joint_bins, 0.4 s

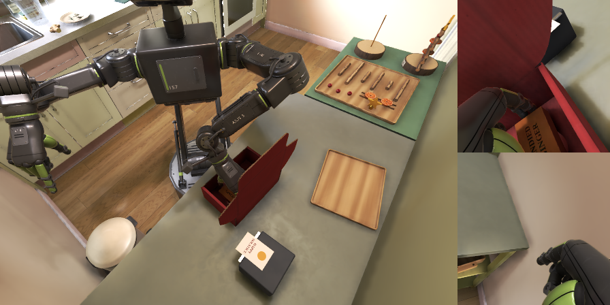R joints 93 61 -54 103 -105 98 -143, 489 -315 1055, 0 0 -100, 100 0 0, 71, tips 15 -12 123, 15 105 124, 6 43 78, -10 40 70, -21 39 62. L joints 109 22 -121 104 69 -82 124, 512 122 826, 1 0 -100, -78 -62 -1, 91, tips 15 6 124, 24 -100 126, 6 -100 125, -10 -40 66, -21 -39 60. Torso joints 298. Base. Camera 851 100 1534, -59 4 -81, 13 99 -4

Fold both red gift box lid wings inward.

128 128 128 128 128 128 128 120 128 142 129 127 111 129 128 128 127 128 128 126 128 128 127 145 133 140 132 145 118 115 202 128 120 128 128 134 128 128 136 128 128 128 128 128 128 128 128 128 128 128
